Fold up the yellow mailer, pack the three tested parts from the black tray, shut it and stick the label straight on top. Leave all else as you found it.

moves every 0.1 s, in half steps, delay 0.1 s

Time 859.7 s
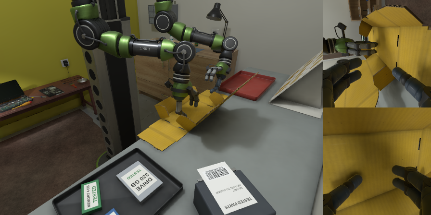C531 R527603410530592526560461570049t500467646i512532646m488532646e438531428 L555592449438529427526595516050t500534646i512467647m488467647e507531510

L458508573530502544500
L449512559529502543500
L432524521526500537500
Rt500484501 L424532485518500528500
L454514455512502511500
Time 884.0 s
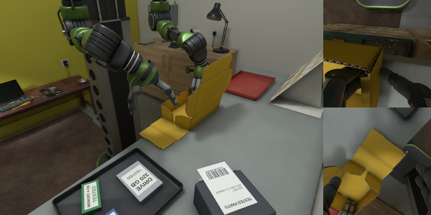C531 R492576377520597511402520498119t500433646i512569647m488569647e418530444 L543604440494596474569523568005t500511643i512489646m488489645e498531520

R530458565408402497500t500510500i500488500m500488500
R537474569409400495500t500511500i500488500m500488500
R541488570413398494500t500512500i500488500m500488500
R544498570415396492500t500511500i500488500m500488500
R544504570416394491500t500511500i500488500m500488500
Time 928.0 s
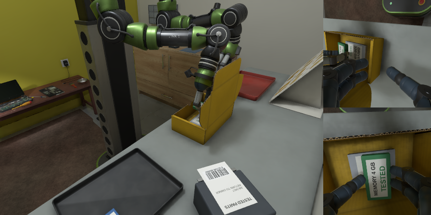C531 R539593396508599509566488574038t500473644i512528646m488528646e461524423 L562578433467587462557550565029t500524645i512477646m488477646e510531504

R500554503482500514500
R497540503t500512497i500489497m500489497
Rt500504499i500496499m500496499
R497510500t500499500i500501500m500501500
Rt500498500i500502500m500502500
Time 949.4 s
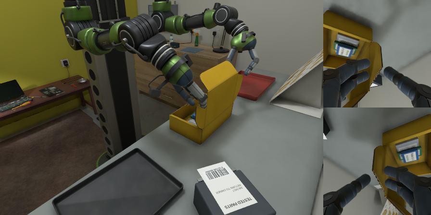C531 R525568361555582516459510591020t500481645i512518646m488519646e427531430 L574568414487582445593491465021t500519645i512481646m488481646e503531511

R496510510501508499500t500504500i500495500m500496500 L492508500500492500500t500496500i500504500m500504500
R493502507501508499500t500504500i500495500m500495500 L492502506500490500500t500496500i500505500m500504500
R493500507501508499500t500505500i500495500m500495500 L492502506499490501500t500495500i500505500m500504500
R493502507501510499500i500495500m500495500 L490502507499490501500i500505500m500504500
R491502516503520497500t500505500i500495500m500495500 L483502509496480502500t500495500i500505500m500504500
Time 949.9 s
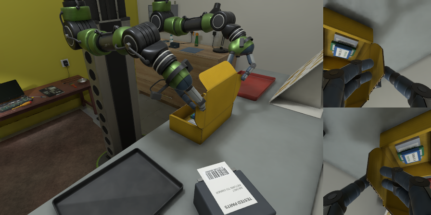C531 R525570363557581513464510593008t500487645i512512647m488513647e425531432 L573570413490582444595491470009t500513645i512488647m488486646e501531512

R487504523503532494500t500499500i500495500m500499500 L474502511492468503500t500501500i500505500m500504500
R487502529504542493500t500499500i500495500 L468502511490458505500t500501500i500505500m500501500
R489502530504546490500t500508497i500496498m500495498 L468502508489454503500t500498499i500503500
R493502529504548490500t500519492i500490495m500488495 L471502506489452503500t500487495i500506497m500506498
R497502527504548490500t500527486i500485491m500481491 L473502500490452502500t500478489i500512493m500513494
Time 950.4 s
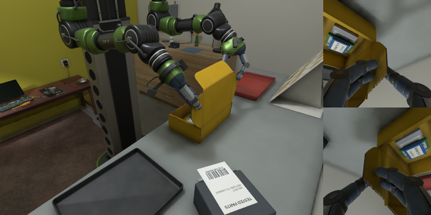C531 R523570366561579503484509598005t500486646i512505646m488511647e420531437 L569570415500579439599492490006t500514646i512494647m488488647e497531518

R503502527504548490500t500524486m500479490 L474502495489452503500t500474485i500516491m500519491
R505502527502548489500i500487493 L474502493490452502500t500477487i500513493
R508502527502546489500i500486493m500482491 L474500490487452502500
R510500528502546486500t500522488m500483492 L474500487486454501500i500514492m500514493
R511502526505540480500i500484492m500485493 L475500485480460501500i500515492m500513494
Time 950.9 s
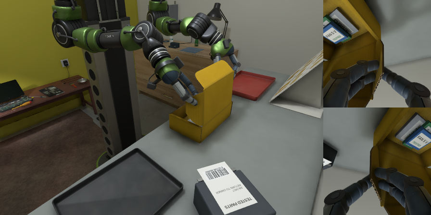C531 R523570371564575481521506597000t500491644i512504644m488507645e414530437 L564570415522575437596495528000t500509644i512496645m488493645e497530523

R513504528506532473500 L474502484473468503500m500511494
R513508533504522466500 L468506482466478501500i500517491m500510495
R513514539501514460500i500482491m500488494 L462512482460486496500
R500520544493508458500 L457520493460492488500i500520489m500508496
R486528542483504457500i500479488m500492495 L457528509459496479500
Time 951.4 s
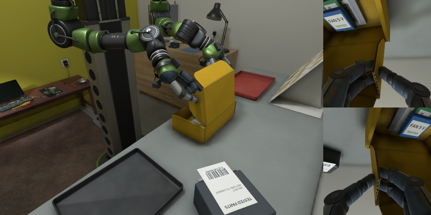C531 R525571376573561468542498591000t500490644i512507646m488503645e409529436 L559571412536561429588503547000t500509644i512492646m488496644e498530527

R476534541477500457500 L456534519459498473500i500523487m500505497
R473540538474498457500i500477487m500494497 L457538523459502471500
R473546535476494459500 L461544521459506471500
R473550529477492457500 L467548521461510472500
R473556524477488457500 L473554521461512472500
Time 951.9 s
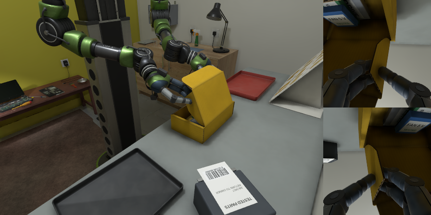C531 R520577382585532459543500590000t500490644i512507647m488503645e401528435 L552577417547532417587501549000t500509644i512492646m488496644e499528534

R474556520477488460500 L477554522464514475500t500479489i500524486m500506497
R484542515483488471500i500477486 L482540514474512481500
R492526512 L489524506
hold
hold
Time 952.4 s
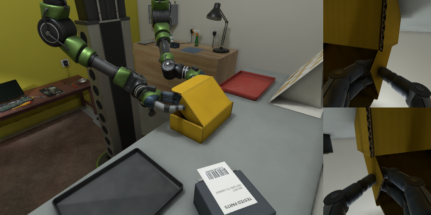C531 R516584385592507462538502592000t500491644i512507646m488504645e404528435 L549584421544508411590498544000t500509643i512492646m488495644e499529532

hold
Rt500522489i500476485m500492496
Lt500490496i500513494m500504499
Lt500499500i500501500m500501500
Lt500502500i500499500m500499500
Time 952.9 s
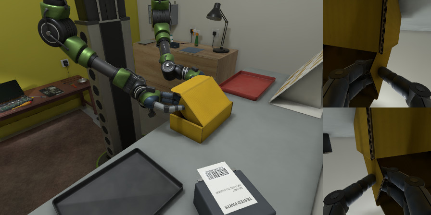C531 R516584385592507462538502593000t500491644i512507646m488504645e404528435 L549584421544508410590498544000t500510644i512492647m488495645e499529532

Lt500502500i500498500m500497500
Lt500502499i500497499m500495500
Lt500504500i500492499m500492501
Lt500505500i500492499m500492501
Lt500505501i500494500m500493502
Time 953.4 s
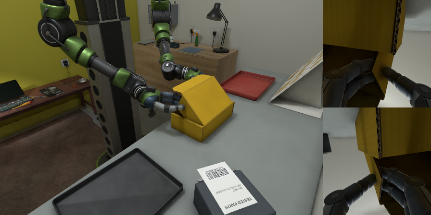C531 R516584386592507463537502593000t500492644i512506646m488506646e404528435 L549584421543508410590498543015t500518644i512484646m488487645e499529532

Rt500520490i500476485m500489495 Lt500505501i500498500
Lm500497501
L493502513t500502501
L485500537
L474500561500498500500t500499500
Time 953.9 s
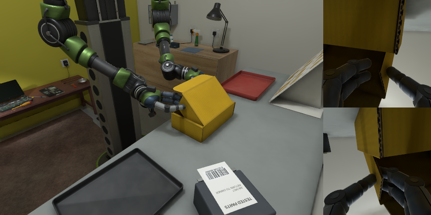C531 R516584386593507463537502593000t500492644i512506646m488506646e404528435 L548584423543508410590498543025t500524646i512482646m488483646e499529533

L471500576
L475492578492486509500t500507499i500490500m500490500
L489476571481466523500t500506499
L498456558471446541500t500505500m500491500
Rt500519490i500475483 L500442541467436554500
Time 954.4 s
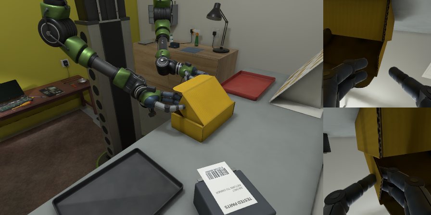C531 R516584386592507463537502593000t500492644i512506646m488506646e404528435 L545582436552507415585507552037t500529645i512475646m488475647e502526543

L495432520466434561500
L487424499466438567500
L479424478466442572500
L471428457468448576500
L465442441470454581500
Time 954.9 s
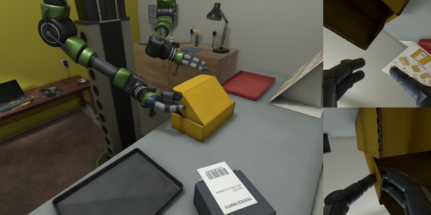C531 R516584386592507463537502593000t500492644i512506645m488506646e404528435 L544568439578520441543551575040t500529646i512472646m488472647e508526542

L460456428468462585500
L457472423468470588500
L456482421467478589500
L455490418469488591500
L455494418466498591500
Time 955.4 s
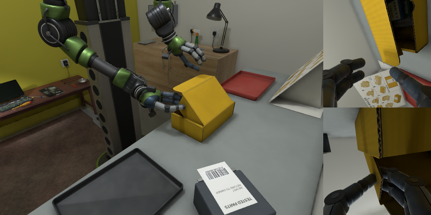C531 R516584386593507463537502593000t500492644i512506645m488506646e404528435 L535561425568555452485575565040t500529646i512472646m488472647e503530527

L455498418464508589500
Rt500519491i500474482m500490495 L457502420463518588500
L467510432469520575500
L482526454484514553500
L496534475497508530500
